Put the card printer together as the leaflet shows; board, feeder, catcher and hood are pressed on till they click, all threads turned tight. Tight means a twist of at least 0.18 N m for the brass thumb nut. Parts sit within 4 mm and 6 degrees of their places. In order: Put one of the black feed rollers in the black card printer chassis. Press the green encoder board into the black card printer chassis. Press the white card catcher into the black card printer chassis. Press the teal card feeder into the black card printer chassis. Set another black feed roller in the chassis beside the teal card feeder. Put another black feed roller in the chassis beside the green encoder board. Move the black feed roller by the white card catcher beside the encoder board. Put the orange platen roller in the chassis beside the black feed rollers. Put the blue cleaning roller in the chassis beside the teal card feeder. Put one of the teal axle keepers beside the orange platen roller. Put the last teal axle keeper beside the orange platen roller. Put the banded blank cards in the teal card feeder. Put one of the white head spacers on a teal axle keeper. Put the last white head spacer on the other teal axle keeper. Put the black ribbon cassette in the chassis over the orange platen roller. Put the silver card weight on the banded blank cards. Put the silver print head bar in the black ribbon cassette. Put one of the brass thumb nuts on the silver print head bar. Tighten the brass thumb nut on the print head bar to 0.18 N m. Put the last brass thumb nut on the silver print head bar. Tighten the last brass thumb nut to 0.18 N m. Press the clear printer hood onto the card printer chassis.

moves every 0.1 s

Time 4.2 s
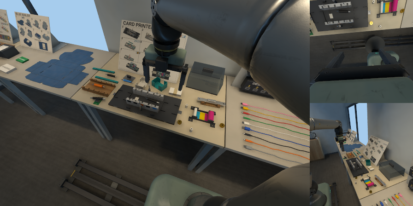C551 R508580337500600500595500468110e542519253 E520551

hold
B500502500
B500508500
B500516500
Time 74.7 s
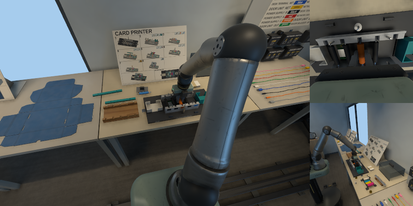C551 R539659384500600500598500521024e546537320 E489550

hold
hold
R500496500
R500488500
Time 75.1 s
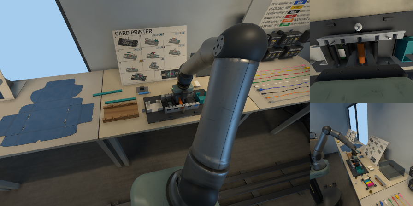C551 R539657384500600500598500521028e546537319 E489550

R496477502500498499500
R490467505500495499500
R479469509501486499500
R468482514501474497500
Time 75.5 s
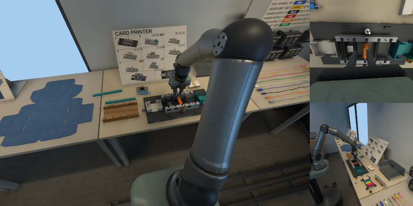C551 R532645388501600502593498537028e543533314 E489550

R460494518501466496500
R456500520502463497500
R454501521503463497500
R452501522504464497500
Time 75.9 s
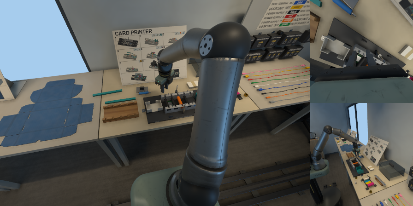C551 R514644395504600506564493576028e538537321 E489550

R452501521504464498500
R453501521504464499500
R454503521505464499500e495516520
R456506520505464500500e496518520
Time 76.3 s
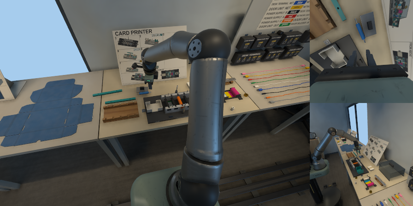C551 R491646405501599515506485599028e534543329 E489550

R463512516504470500500e495519519
R473522511503481500500e493519518
R484525507501491501500
R493522503500497501500
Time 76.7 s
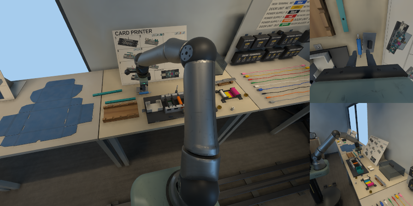C551 R480655409496599517481483597028e531552337 E489550

R499515501
R500506500501500500500
R500501500
hold
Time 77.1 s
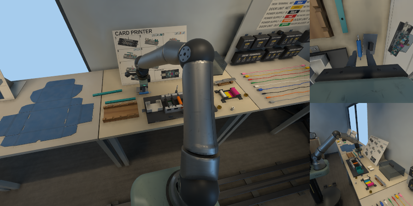C551 R480657410496598518481482596028e531553338 E489550

hold
R500504499
R501510498
R501516499
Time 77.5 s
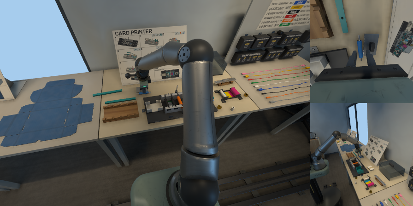C551 R480660409496598518481482596028e531554339 E489550

R500518500
R500516501
R500511501500501499500
R500506501
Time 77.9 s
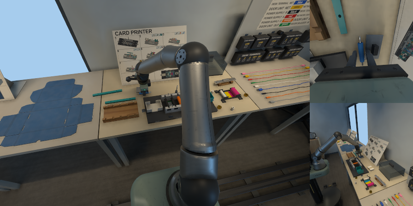C551 R480666410497598517481482597028e529557341 E489550

R500502501500500500472
hold
hold
hold
R500498500
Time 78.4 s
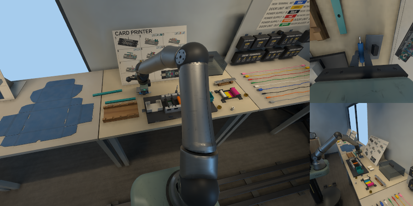C551 R480667410497598518481482597015e529557341 E489550

R500491500
R500481500
R503468499
R507458498499501500500
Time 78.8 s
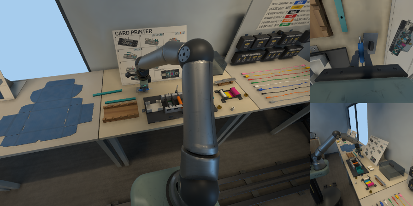C551 R481658410497598518481482597015e530553338 E489550

R516457495499507500500
R527463493498514500500
R542474488497524500500
R554483485496533500500
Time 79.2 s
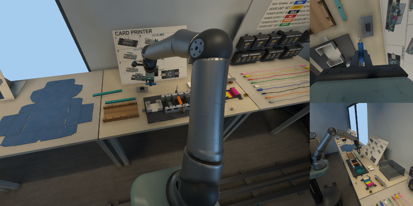C551 R496641405501599515510485598015e535543329 E489550

R561489483495536501500
R563493483495536501500
R563494482496535502500
R562494482496535502500e518489482
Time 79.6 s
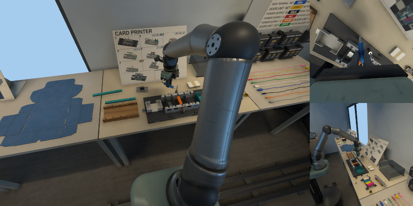C551 R521638399504600508555491583015e542536319 E489550

R562494483497536502500e518492484
R561495483497536503500
R556499484497535504500
R550508486498534504500
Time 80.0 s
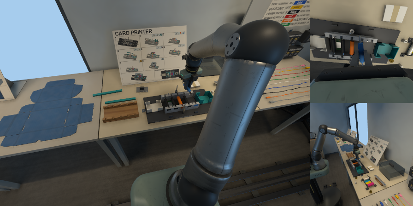C551 R547636392502600501591498541015e549533313 E489550

R536521490499522502500
R523530493500509500500
R512529498
R504521499
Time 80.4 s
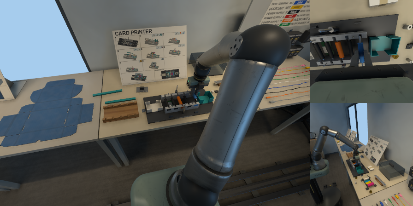C551 R559649389500600500598500521015e554536315 E489550

R500511500500500500500
hold
hold
hold
R500504500
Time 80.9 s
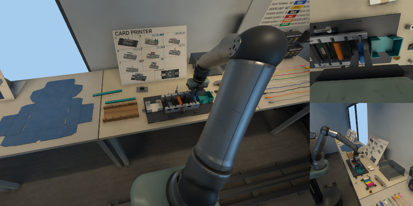C551 R559650389500600500598500521015e554537317 E489550

R500508500
R500509500
R500507500
R500508500
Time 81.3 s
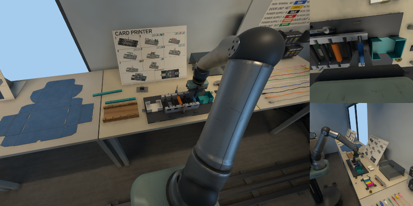C551 R559654389500600500598500521015e555538319 E489550

R500509500
R500508500
R500507500
R500505500
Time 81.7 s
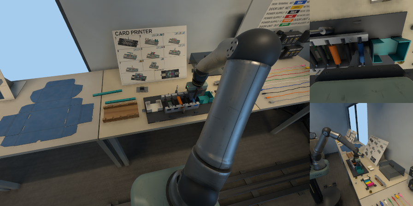C551 R559657389500600500598500521015e555540320 E489550

hold
hold
R500500500500499500510
hold
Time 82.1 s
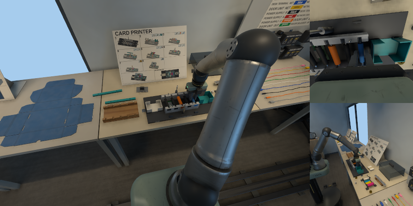C551 R559658389500600500598500521025e555540321 E489550

hold
hold
R500496500
R500487500
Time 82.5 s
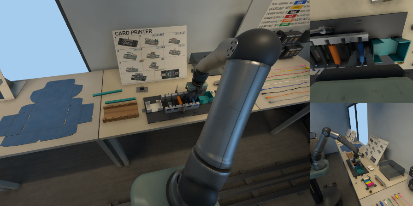C551 R559657389500600500598500522025e555540320 E489550

R496473501
R488458502500499500500
R472461505501493500500
R453479509502483500500
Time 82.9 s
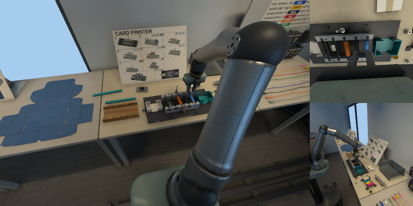C551 R550641391500600501596500530025e551534314 E489550

R439497512501476501504
R435505513501476501500
R436509512502477501500e488509517
R435509512502478502500
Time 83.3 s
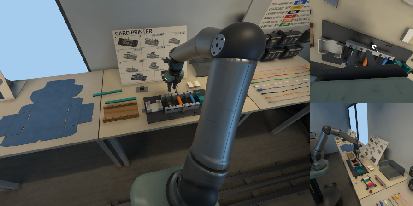C551 R522644396498600503578500562029e544536319 E489550

R435509512502478502500
R435510512502478502500
R436510511501478502500
R436509512501478502500
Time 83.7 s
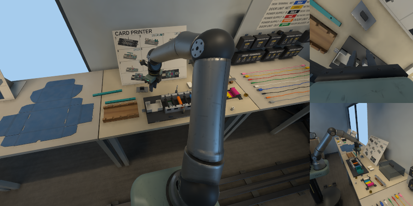C551 R496647400494600503557501582029e536543329 E489550

R435509512502478502500
R435509511501478502500
R435509511501478502500
R436510512501478502500
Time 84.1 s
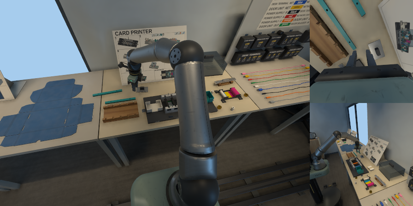C551 R467651404491600502525500597029e524555339 E489550

R436510511501478503500
R436510512501478503500
R437509511500478502500
R440509510500479502500
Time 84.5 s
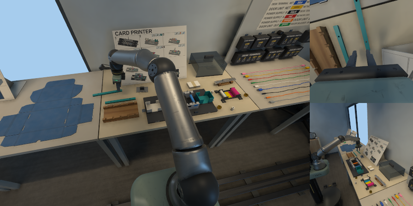C551 R435656410487599497487501599029e506573347 E489550

R452509508501484502500
R471510505501490501500
R487508503
R496504502500499501500
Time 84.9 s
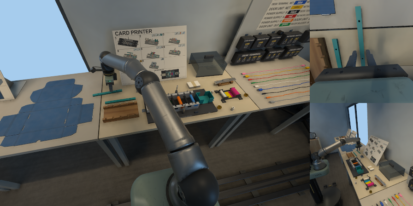C551 R424660411486599496474501596029e493589348 E489550

R500500501
hold
hold
R500503500
R500507501
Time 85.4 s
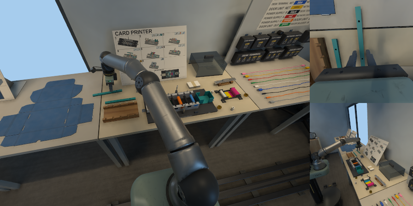C551 R424660411486599496474500596029e493589348 E489550

R500512501
R500515500501500500500
R500514500
R500509500
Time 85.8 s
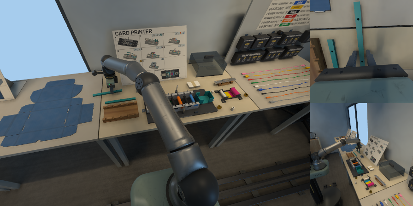C551 R424666412486599496474500596029e493591349 E489550

R500505500
R500501500500500500471
hold
hold
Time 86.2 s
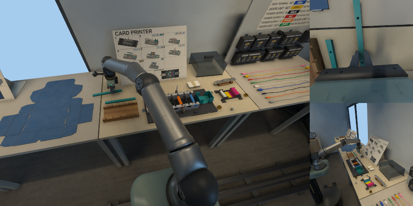C551 R424667412486599496474500596015e493592349 E489550

R500500500
R500499500
R500492500
R502483497
R510475486e520468499
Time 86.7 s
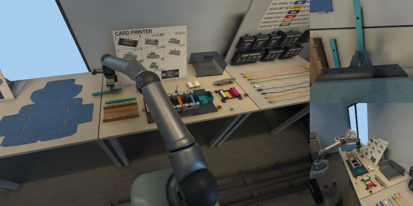C551 R425662410486599497474500596015e494589348 E489550

R520473474e535451496
R534476468
R546482468499501500500
R556485477
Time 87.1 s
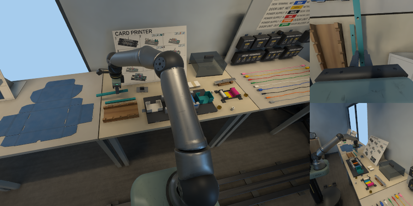C551 R442653397485599497475499597015e512566345 E489550

R560486487
R562486494499501500500
R562486497
R563486499
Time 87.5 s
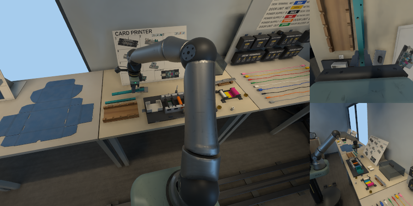C551 R469646395485599497476499597015e532552337 E489550

R563487501
R563487502499501500500e537488483
R562487502e535490482
R562486502500501500500e532490481
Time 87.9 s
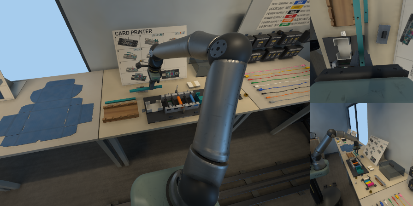C551 R497640396485599497477500597015e548545329 E489550

R562486501e529491481
R562487502e527493482
R562488502500501499500e525495483
R562489501
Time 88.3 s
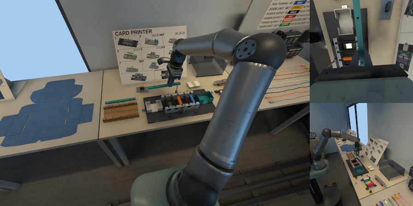C551 R525635397486599497478499598015e561542321 E489550

R560494501500501500500
R547509502
R532524501
R516526501
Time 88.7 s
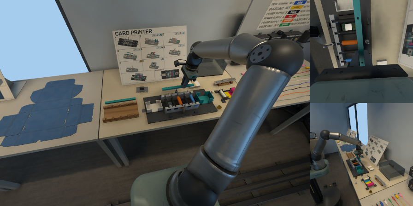C551 R543640398485599497479500598015e569544319 E489550

R505520500
R500511500
hold
R500500500
hold
R500501500
